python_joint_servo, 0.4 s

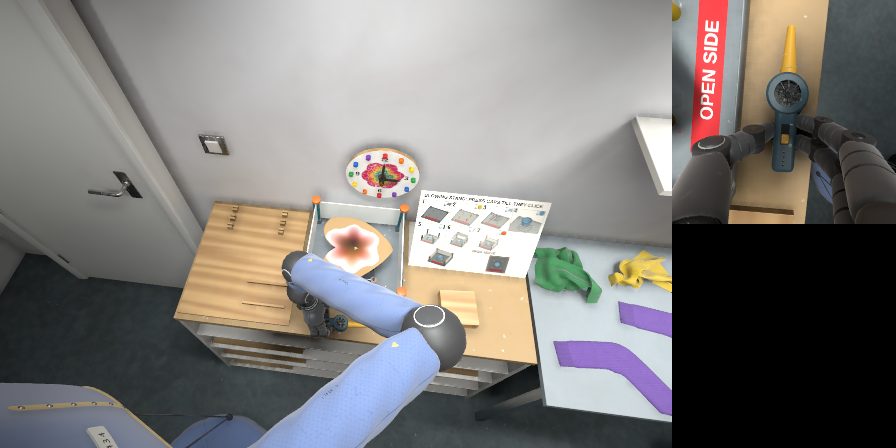R joints 84 24 -119 105 -72 -22 -34, 662 -137 28, 11 -21 -97, -89 -46 -1, 23, tips 0 -22 176, 15 24 177, -15 23 178. Torso joints 857. Base. Camera 335 -393 1312, 44 28 -85, 53 -85 0
arm.servo_j([1.466, 0.415, -2.081, 1.833, -1.255, -0.382, -0.601])
arm.gripper.move(0.023)
arm.move_thumb(0.000, -0.022, 0.176)
arm.move_index(0.015, 0.024, 0.177)
arm.move_middle(-0.015, 0.023, 0.178)
torso.move(0.857)
base.move(0.000, 0.000, 0.000)

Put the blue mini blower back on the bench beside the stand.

arm.servo_j([1.466, 0.415, -2.081, 1.831, -1.254, -0.383, -0.602])
arm.gripper.move(0.011)
arm.move_thumb(0.000, -0.023, 0.176)
arm.move_index(0.015, 0.025, 0.177)
arm.move_middle(-0.015, 0.024, 0.178)
